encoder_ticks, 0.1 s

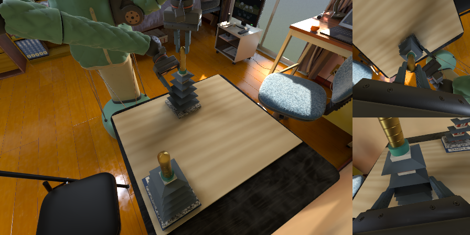R joints 110 -11 -109 110 -141 72 111, 569 411 867, 73 43 -53, 51 -86 0, 92. L joints -20 116 33 120 -64 86 11, 596 426 1040, 0 0 -100, -50 -87 0, 23. Torso joints 488. Camera 1132 310 1319, -63 9 -77, 19 98 -4
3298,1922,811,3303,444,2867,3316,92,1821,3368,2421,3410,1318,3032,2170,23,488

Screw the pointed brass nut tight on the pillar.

3298,1925,809,3304,440,2860,3312,88,1790,3349,2462,3409,1306,3053,1849,15,488
